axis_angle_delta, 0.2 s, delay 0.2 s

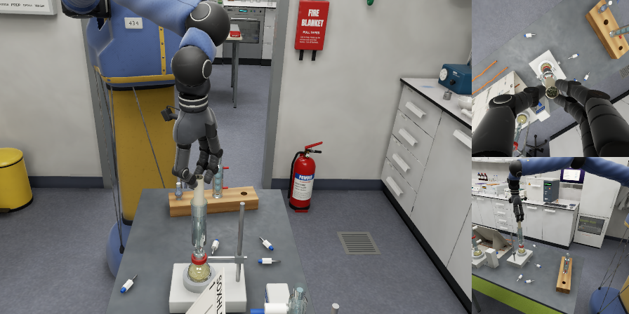R 1027 -42 376, -6 6 -100, -57 82 9, 13, tips 0 -19 176, 15 18 178, -15 17 178. Camera 1770 -252 838, -82 33 -47, 36 93 4

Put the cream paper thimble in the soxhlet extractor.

position: 0.0 0.0 -3.5; gripper: 0.0; thumb: 0.0 0.9 -0.3; index: 0.0 -0.7 -0.3; middle: 0.0 -0.7 -0.3
